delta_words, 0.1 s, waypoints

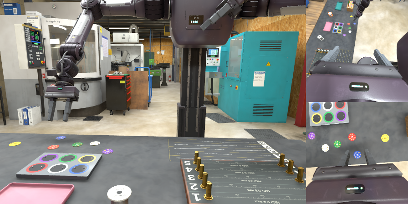R -352 196 696, -2 87 -50, -100 0 4, 46. L 202 -151 749, -73 68 -1, -1 1 100, 110. Camera 277, 0 19 98, 100 -1 0

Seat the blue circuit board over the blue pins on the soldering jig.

R right 1 down 28 tipnear 1 tipleft 1 L down 1 near 1 tipaway 0
